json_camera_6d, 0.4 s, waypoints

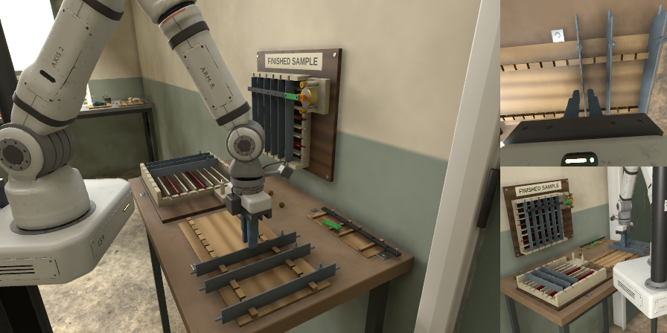R 0 159 671, 3 94 34, 47 29 -84, 15. Base. Camera 423, -3 -94 -34
{"arm": {"position": [0.000, 0.159, 0.671], "rotation": [0.884, -0.187, 0.428, 0.466, 0.291, -0.836], "gripper": 0.015}, "base": [0.000, 0.000, 0.000]}

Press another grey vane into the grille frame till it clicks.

{"arm": {"position": [0.000, 0.189, 0.682], "rotation": [0.884, -0.186, 0.428, 0.466, 0.292, -0.836], "gripper": 0.015}, "base": [0.000, 0.000, 0.000]}
